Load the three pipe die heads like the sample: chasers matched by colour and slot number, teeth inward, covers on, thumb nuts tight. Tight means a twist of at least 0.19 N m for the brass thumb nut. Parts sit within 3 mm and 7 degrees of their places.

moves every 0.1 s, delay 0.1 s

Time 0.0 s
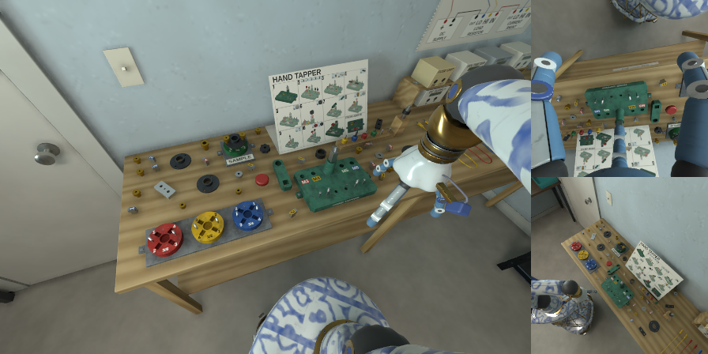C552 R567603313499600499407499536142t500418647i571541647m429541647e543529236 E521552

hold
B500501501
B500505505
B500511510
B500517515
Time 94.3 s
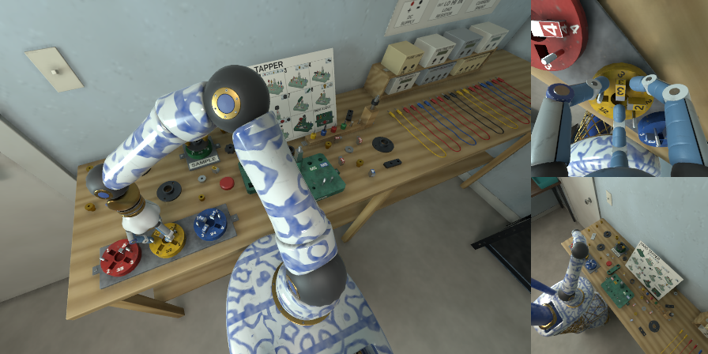C555 R420656305503600493576502565037t500477646i520512646m472516646e487551318 E478555

hold
R500488499t500495500i506503499m504498500
R501473499t500491500i511506498m501500500
R504457500i510506498m500501500
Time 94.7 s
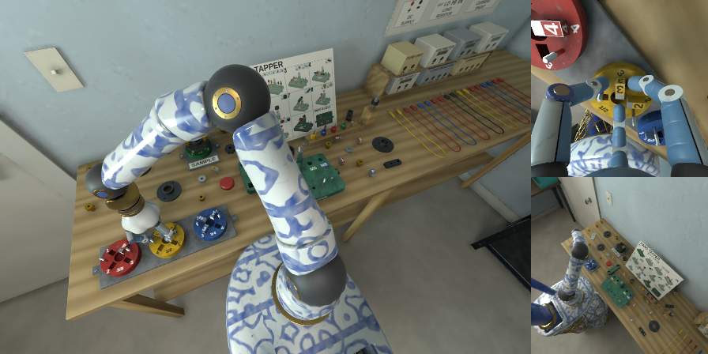C555 R420655305503600493576502565035t500477646i518510648m472516646e488550317 E478555

R510451502500497500500m498501500e524482488
R526459507500491499500i502501500
R542471513500486499500
R555485517500481499500e547480483
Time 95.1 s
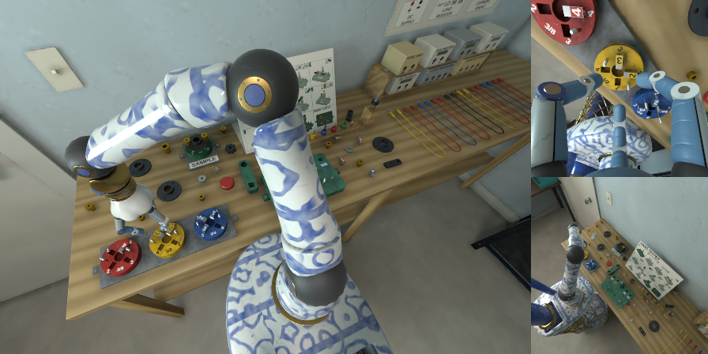C555 R425636306503600493572503569048t500468646i528516646m472516646e499542312 E478555

R563495521501477499500e549483481
R565500525501474499500e548487480
R565501527500472499500e547492484
R564501530500472499500e550500494
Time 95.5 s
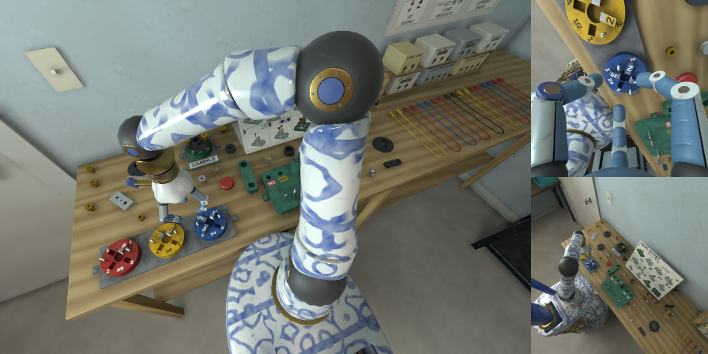C555 R449632315503600496547502588049t500468646i528516646m472516647e519534303 E478555

R563500532500471499500e556509505
R563500533500471499500e561518510
R563500533501471499500e563523509
R563500531501471499500e563528504
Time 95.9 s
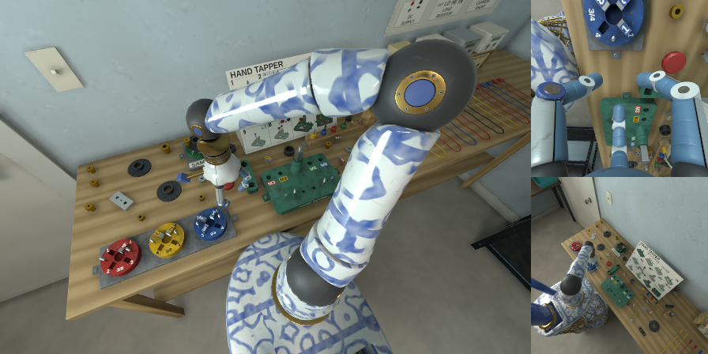C555 R472632327504600497512502599049t500468646i528516646m472516647e543537303 E478555

R563500529501471499500e561531499
R564500528501471499500
R565500527501471499500
R566500527500471499500
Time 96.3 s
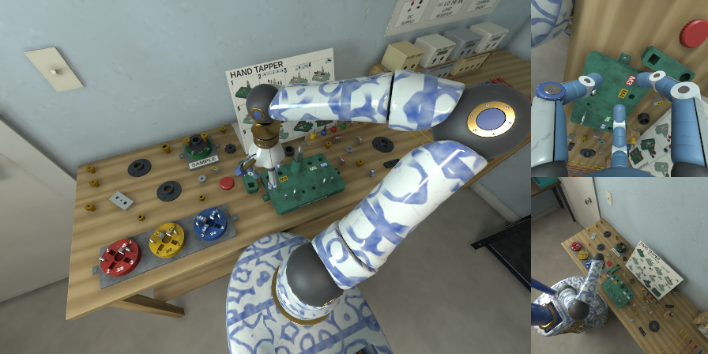C555 R502632341503600500465501594049t500468646i528516646m472516646e570551303 E478555

R565500528500470499500e541540487
R564501530500470499500e534539490
R562501532500471499500e526535494
R560501535500473499500e518530500
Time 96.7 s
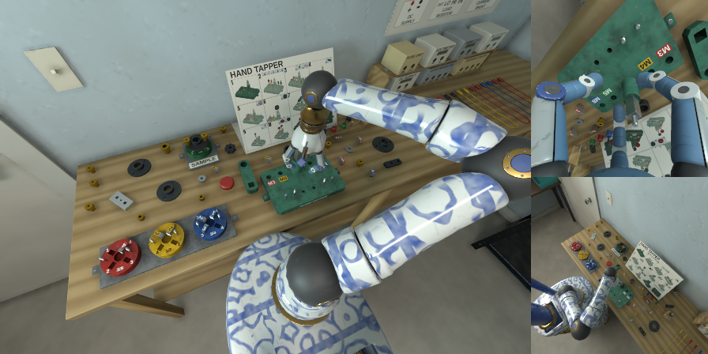C555 R525631352501600501432500573049t500468646i528516646m472516646e588567298 E478555

R559502538500475499500e512526505
R556505540500477499500e507523511
R553511540500479498500e504522515
R544526534500483498500e504525516
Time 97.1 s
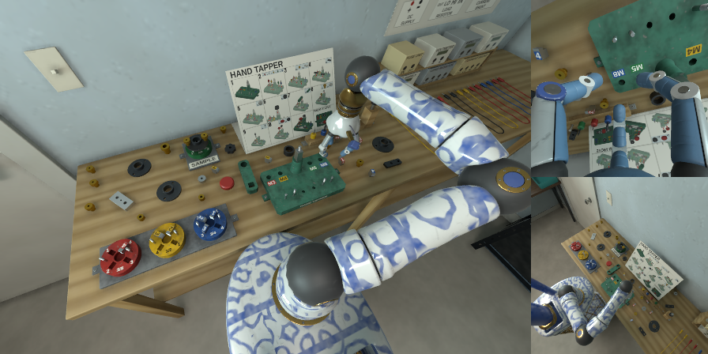C555 R550632367499600500409499542049t500468646i528516646m472516646e594579299 E478555

R533538526501487498500e505527512
R519540515501493499500e504523508
R509533507501497499500e504517502
R503520503
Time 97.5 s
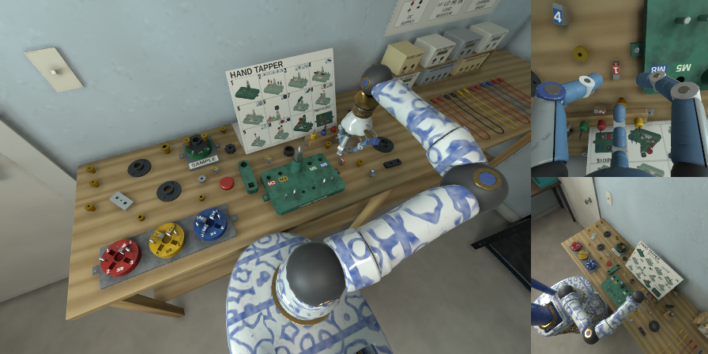C555 R567644380499600499402499520049t500468646i528516646m472516646e596590305 E478555

hold
hold
hold
Re498491499
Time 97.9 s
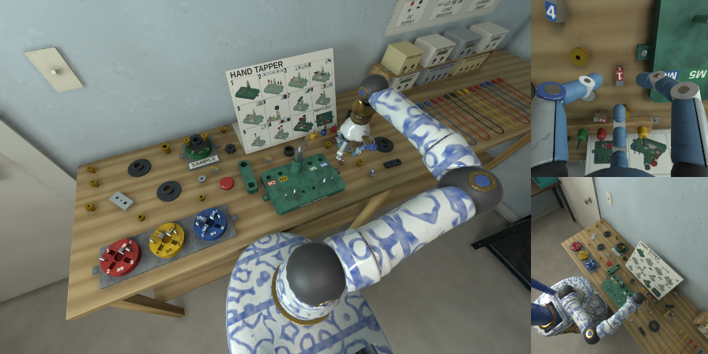C555 R568651381500600500402500519049t500468646i528516646m472516646e597592305 E478555

Re493475498
Re488463497
R499499500e485461498
Re482462499
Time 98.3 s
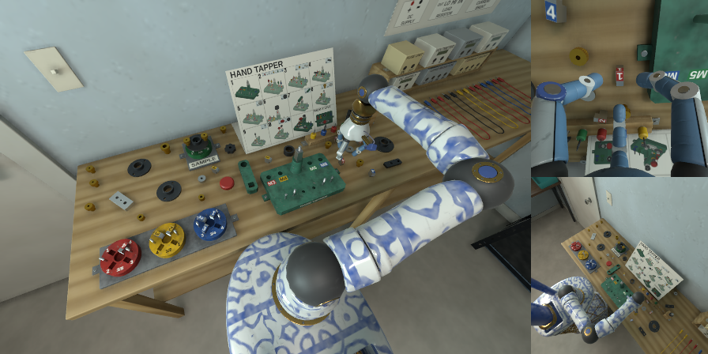C555 R568651381500600500402500519049t500468646i528516646m472516646e594583304 E478555

R500499500500499500500e480464500
Re482471501
hold
hold
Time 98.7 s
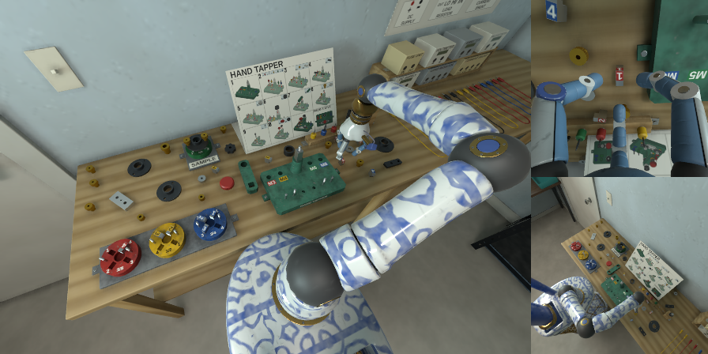C555 R568651381500600500402500519049t500468646i528516646m472516646e586569304 E478555

hold
R500505500
R499511500
R500514501
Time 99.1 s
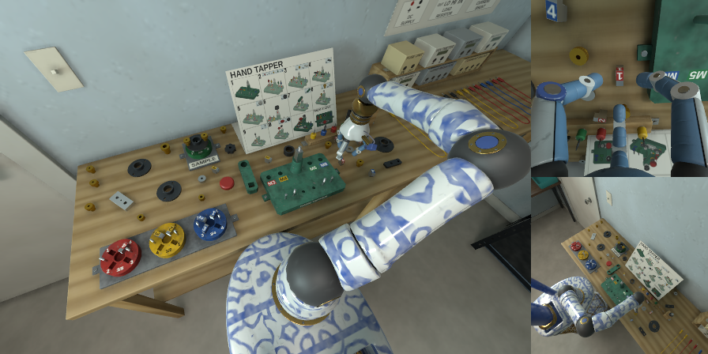C555 R568652382500600500402500519049t500468646i528516646m472516646e586568305 E478555

R500513501
R500513500
R500514500
R500512500
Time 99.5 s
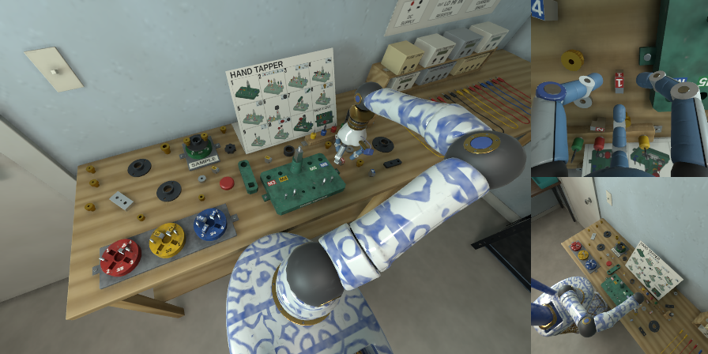C555 R568657382500600500402500519049t500468646i528516646m472516646e586570306 E478555

R500509500
hold
R500501500
hold
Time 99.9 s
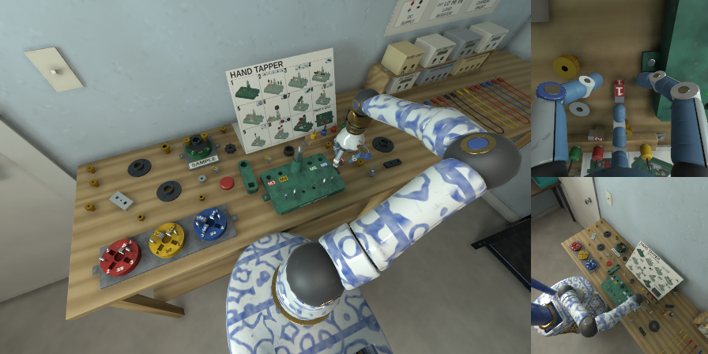C555 R568661382500600500402500519049t500468646i528516646m472516646e587572307 E478555

hold
Rt500510500i491496500m489506500
Rt500512502i492496502m484509501
Rt500513502i492496502m484509501
Rt500513500i491494501m487508500
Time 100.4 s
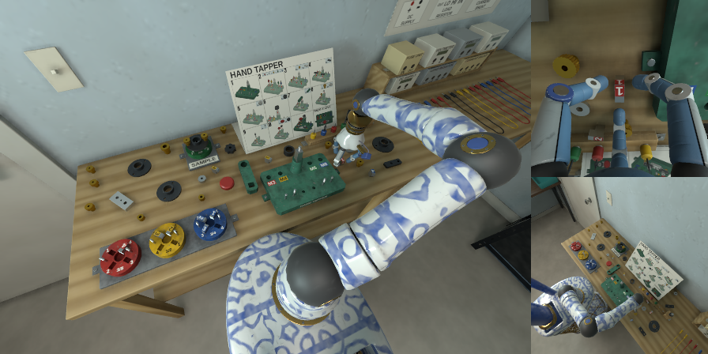C555 R568661382500600500402500519046t500475647i523514647m464520647e587572307 E478555

Ri490494498
Ri492495498
hold
Rt500503499i495497499
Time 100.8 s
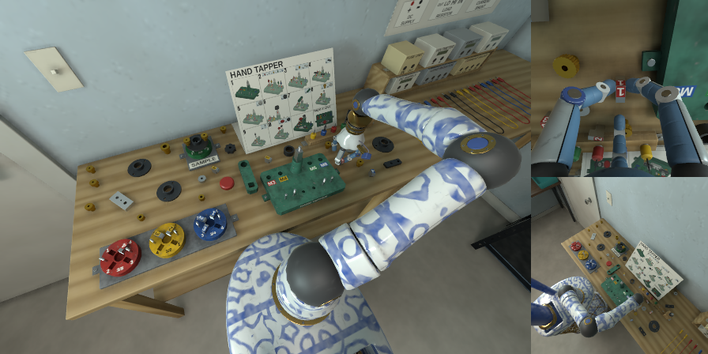C555 R568661382500600500402500519041t500487647i514508647m452528647e587572307 E478555

Rt500504498i494496498
Rt500506497i492495497
Rt500506496i492494496
Rt500506496i492492495
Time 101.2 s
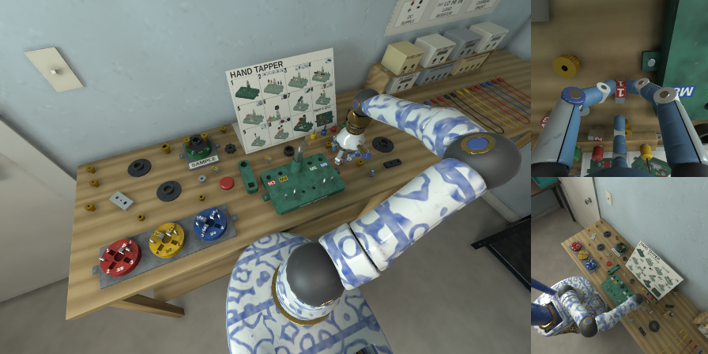C555 R568661382500600500402500519039t500488647i512508647m452528647e587572307 E478555

R500498500t500506496i492490494
R500486500
R500471500
R500454499e493482490
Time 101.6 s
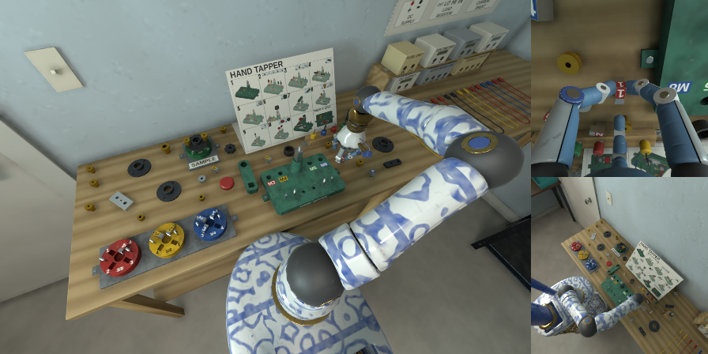C555 R568658382500600500402500519039t500488646i511508647m452528647e586571306 E478555

R499441499e490479489
R495435498500502500500e486475489
R487436496500505500500e483474491
R473444492500510500500
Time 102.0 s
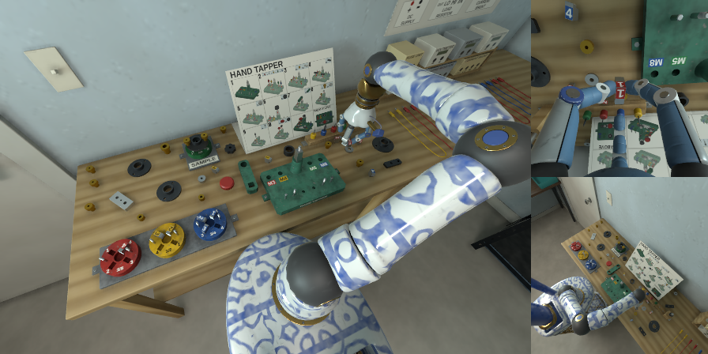C555 R566633381500600501402500521039t500488646i511508647m451528647e582562302 E478555

R458455487500516501500
R445469484500520501500
R438481482499522501500e469473492
R435491481499523501500e468476494
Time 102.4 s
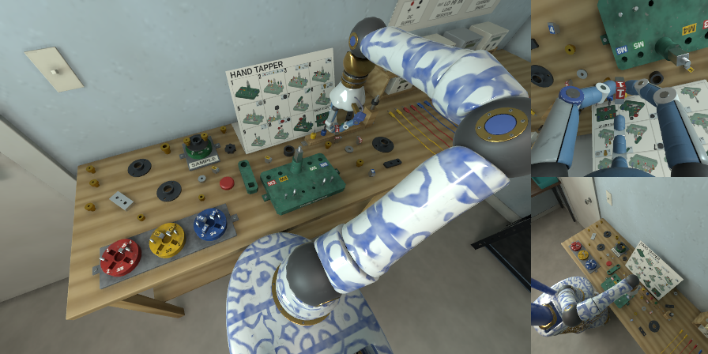C555 R548616375501600501410500544039t500488646i511508647m451528647e571548297 E478555

R434497481500523501500e466478495
R434500480500522501500
R434500479500521501500
R434500479500520501500
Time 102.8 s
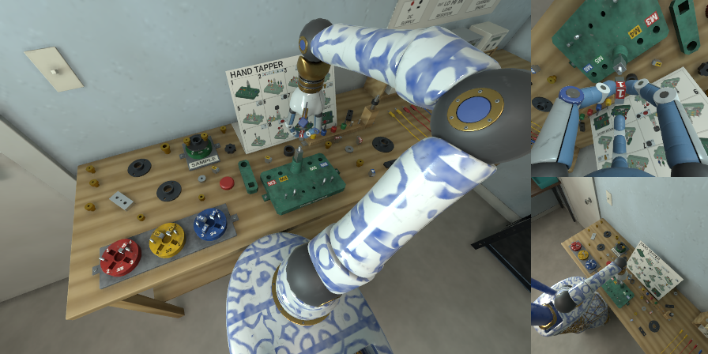C555 R524615368501600501426500567039t500488646i511508647m451528647e556538294 E478555

R434500477500520502500
R436500476500520502500e463489494
R436500475500520501500e464491494
R436500473500519501500e466493495
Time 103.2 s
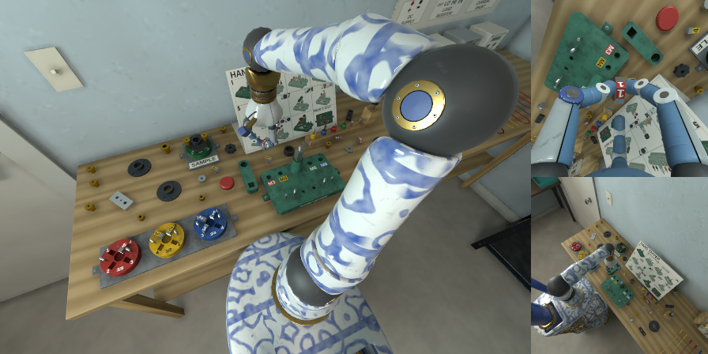C555 R493615357502600501452500588039t500488646i511508647m451528647e539532291 E478555

R437500471501519502500e471496497
R438499470501519502500e477499503
R439499469500519502500e481502511
R439500467500519501500e482504517
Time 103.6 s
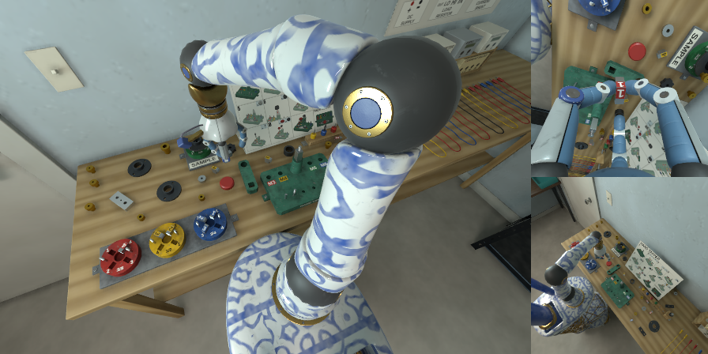C555 R467614344502600502478499598039t500488646i511508647m451528647e526530290 E478555

R440500465500520501500e480506521
R441500464500520502500e476507522
R442500463499521502500e471509521
R442500462499521502500e466511518
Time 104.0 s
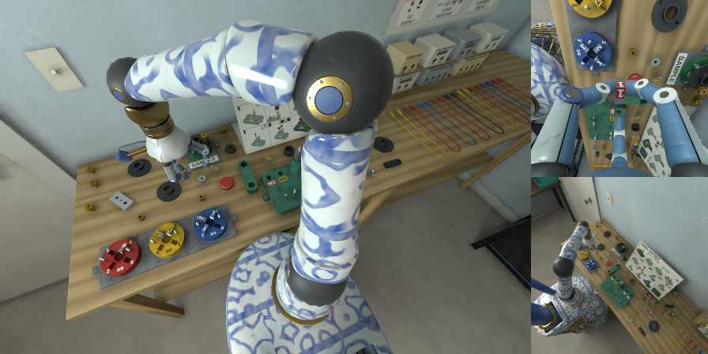C555 R446615331503600501503499600039t500488646i511508647m451528647e517532299 E478555

R442500461500522501500e461513515
R443500460500523501500e457515511
R444502460500523501500e453517506
R444507461500523501500e451520501
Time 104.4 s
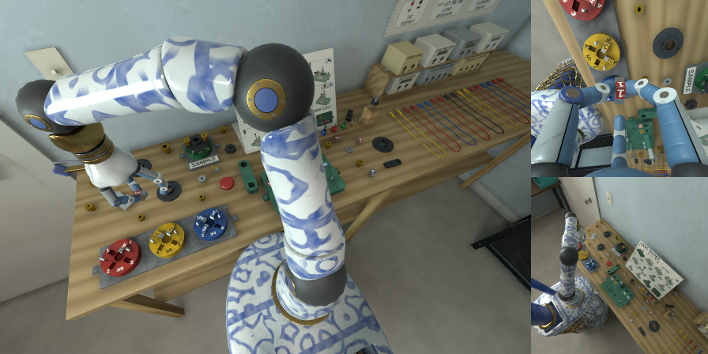C555 R419615312503600500539499592039t500488646i511508647m451528647e500538305 E478555

R445514462500523501500e450523496
R451528465500522502500e452525495
R458541470500519502500
R469552479500514501500
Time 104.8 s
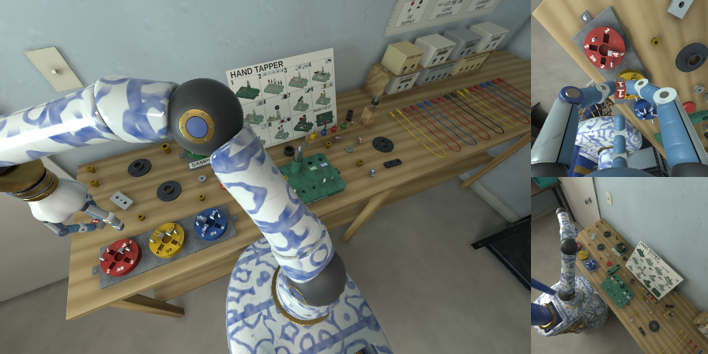C555 R400621298504600499563498577039t500488646i511508647m451528647e479548305 E478555

R479556486500509501500
R490549493500505501500
R496536497
R499520500
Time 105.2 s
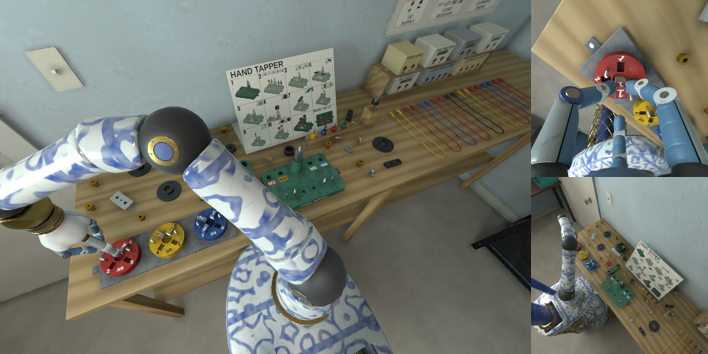C555 R390644291504600499574498567039t500488646i511508647m451528647e466557303 E478555

hold
hold
R500499499500500501500
R500500499
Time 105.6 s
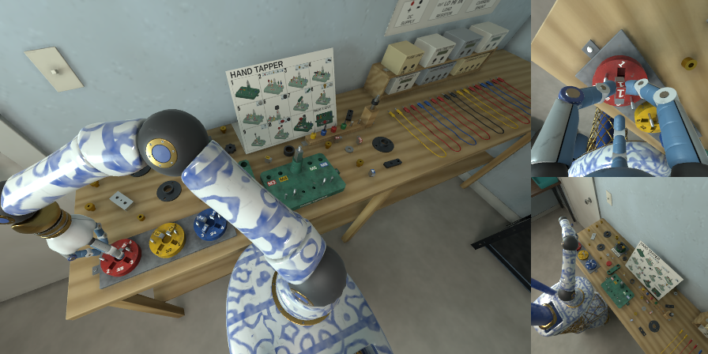C555 R390647292503600499574498567039t500488646i511508647m451528647e465559304 E478555

hold
R500500501501500500500
R499504501504498497500e493506498
R499508501506497495500
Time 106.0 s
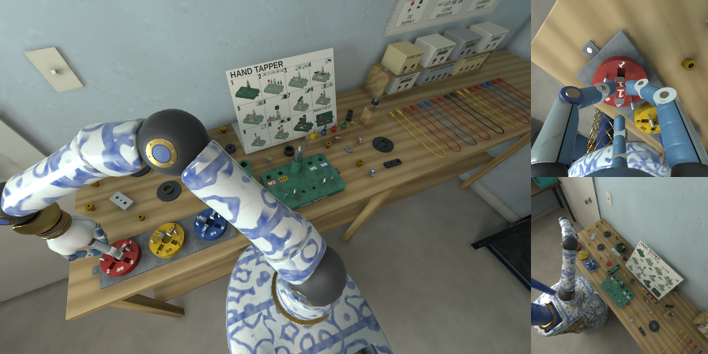C555 R390647292503600500574498567039t500488646i511508647m451528647e465559304 E478555

R499511501505498496500
R500510501
R501507501
R501504500
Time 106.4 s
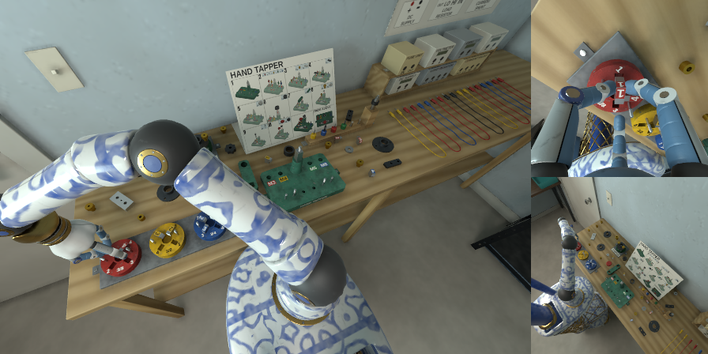C555 R390652292507600506572491569039t500488646i511508647m451528647e461562302 E478555

R500502499
hold
hold
hold
R500501501500499500500
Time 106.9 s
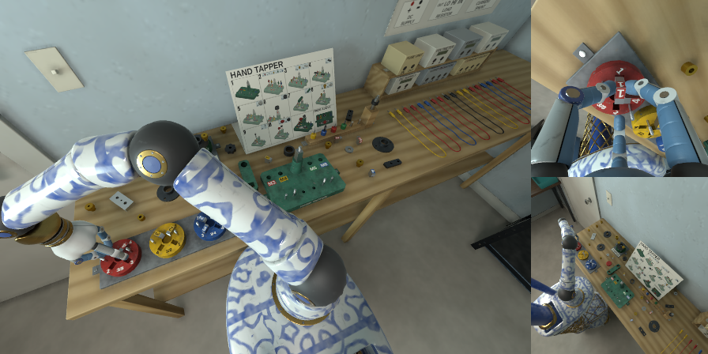C555 R390653292507600506572491569039t500488646i511508647m451528647e461563302 E478555

R500502501
R500502501
R501501500
R501501500
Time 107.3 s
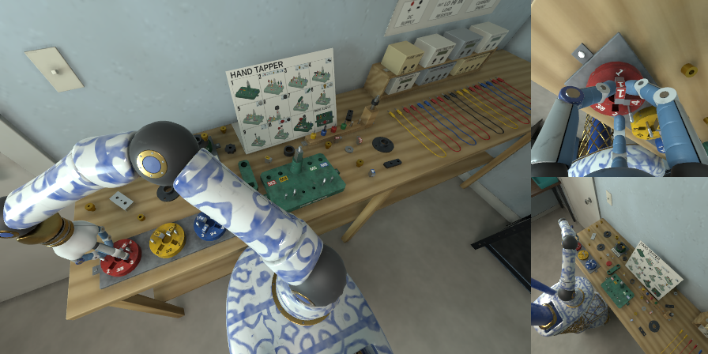C555 R390654292507600506571491569039t500488646i511508647m451528647e461563302 E478555

R501501500
R500501500
R500501500
R500501500
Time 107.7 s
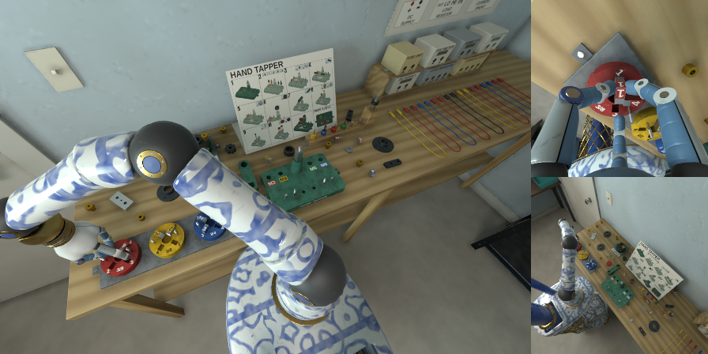C555 R390654292507600506572491569039t500488646i511508647m451528647e461563302 E478555

R500502500
hold
hold
hold
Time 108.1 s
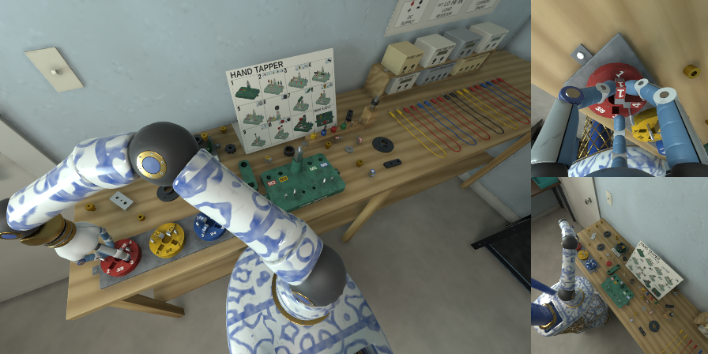C555 R390655292507600506572491569039t500488646i511508647m451528647e460563302 E478555

R500502500
R501504500
R501503500
hold
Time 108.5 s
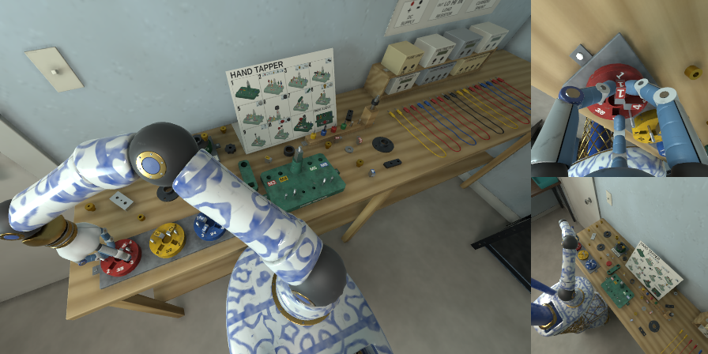C555 R390656292507600506572491569039t500488646i511508647m451528647e460564302 E478555

hold
Rt500486500i509505500
Rt500490497i508505499
Rt500490497i508505499
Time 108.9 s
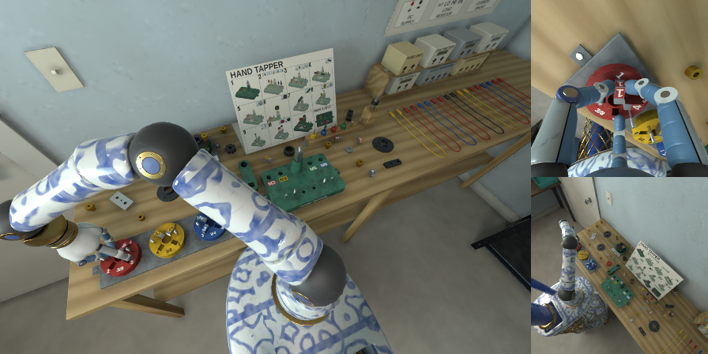C555 R390656292507600506572491569044t500483645i513509646m451528647e460564303 E478555

R500500500t500495499i506504500
Rt500498503i502500501
Rt500501503
hold
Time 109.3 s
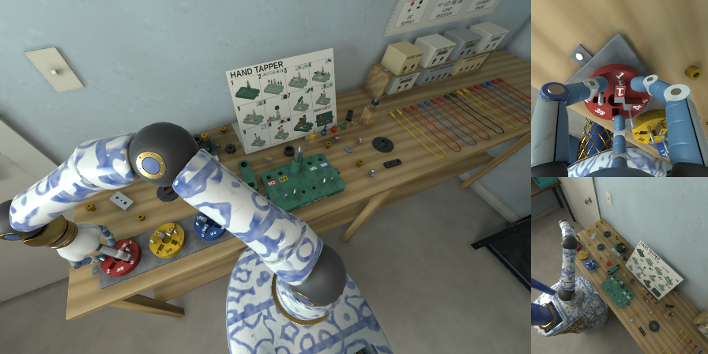C555 R390656292507600506572491569054t500475645i520513646m451528647e460564303 E478555

Rt500502502
Rt500502502
hold
hold
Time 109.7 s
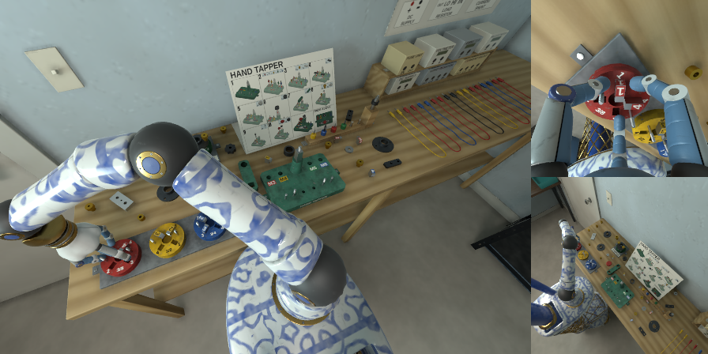C555 R390656292507600506572491569051t500478647i520512647m451528647e460564303 E478555

Rt500499500
R501499500t500488499i508504500m520488500
R501488500t500486499
R500472500
R501453501t500497500e511486497
R503442503500499500500t500501500e514483497
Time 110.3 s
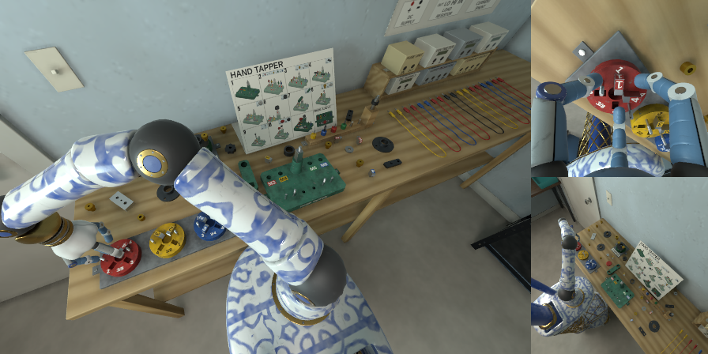C555 R390650292507600506571491569051t500466647i527515647m469518647e462561302 E478555

R510445510500495499500t500502500
R519456518500492498500
R529473530499487498500
R538488540499483498500
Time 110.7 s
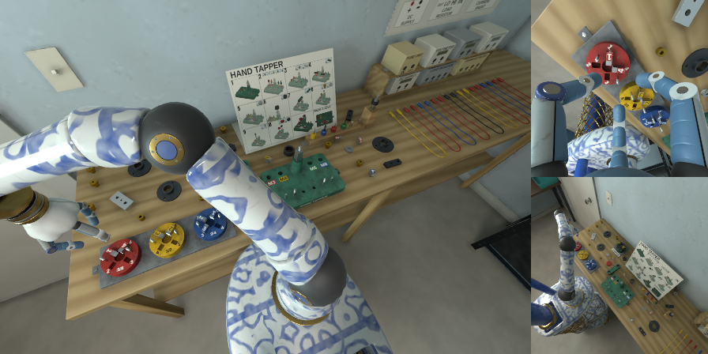C555 R394628296507600506567490574049t500467647i528516647m471516647e470553302 E478555

R544497547499481497500e540483519
R547499549500481497500e540486518
R548500550500481497500
R549500549500482497500
